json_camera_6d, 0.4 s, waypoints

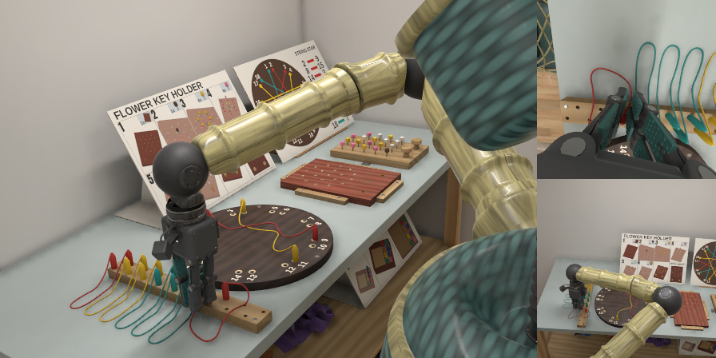R -120 197 1027, 7 92 39, -70 -24 68, 11. Camera 618, -6 -92 -39
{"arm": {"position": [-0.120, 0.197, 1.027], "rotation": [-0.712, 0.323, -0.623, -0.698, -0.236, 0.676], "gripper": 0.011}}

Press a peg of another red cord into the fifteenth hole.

{"arm": {"position": [-0.120, 0.197, 1.027], "rotation": [-0.712, 0.323, -0.623, -0.698, -0.236, 0.676], "gripper": 0.000}}
